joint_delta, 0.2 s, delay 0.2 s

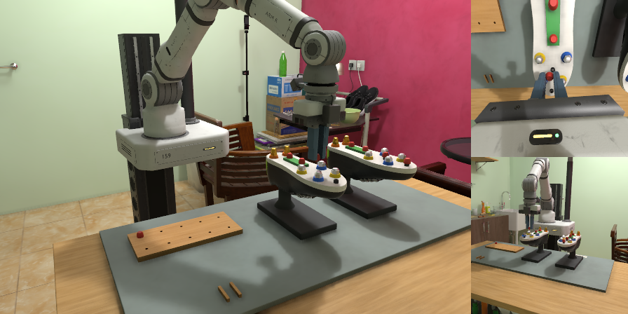R joints -11 41 78 0 61 12, 677 125 212, -1 0 -100, 1 100 0, 14. Torso joints 541. Base. Camera 1236 -423 445, -82 49 -30, 52 85 -2

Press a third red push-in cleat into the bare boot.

R495516499504482487486 B500500500
